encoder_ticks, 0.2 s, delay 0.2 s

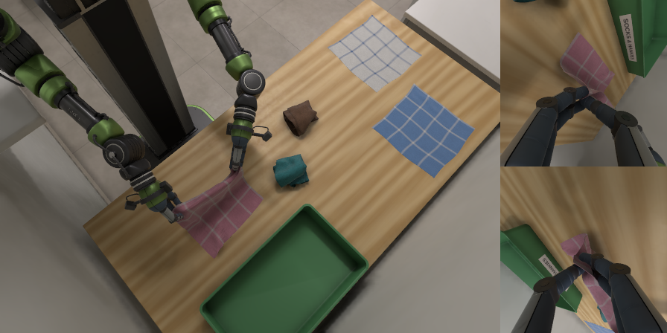R joints -7 -28 105 -54 -20 -104, 427 -204 895, 47 8 -88, -84 36 -41, 0, tips 0 -2 145, 12 2 147, -12 5 147. L joints -12 -17 91 92 -40 82, 427 10 894, 34 -53 -78, 51 -59 62, 0, tips 0 4 143, 12 -1 146, -12 -3 146. Torso joints 784. Base. Camera 675 -167 1750, -24 23 -94, 68 74 1
1964,1734,3238,1429,1815,859,0,0,-2,145,12,2,147,-12,5,147,1910,1850,3083,3093,1590,2980,0,0,4,143,12,-1,146,-12,-3,146,784,0,0,2048

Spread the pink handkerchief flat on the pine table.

1937,1702,3186,1156,1827,1145,0,0,23,129,12,-19,135,-12,-15,136,1864,1815,3051,3186,1636,2840,0,0,-17,131,12,18,135,-12,16,135,784,0,0,2048
